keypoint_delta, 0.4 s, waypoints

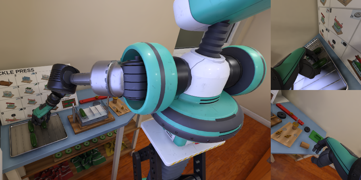R 175 565 912, 0 100 0, -58 0 81, 18, tips 15 30 125, 24 63 125, 6 63 126, -10 40 66, -21 39 60. L -439 692 652, 0 100 -1, 82 1 57, 22, tips 15 -28 124, 24 -65 126, 7 -65 125, -9 -40 59, -21 -40 54. Base. Camera 718, 8 52 85, 99 -15 0

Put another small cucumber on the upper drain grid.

R500500500503500496498500504t500499500m500501500r500500500l500500500 L500458500487500492512500510t501490498i499506499m500504499r499499498l500499498 B500500500
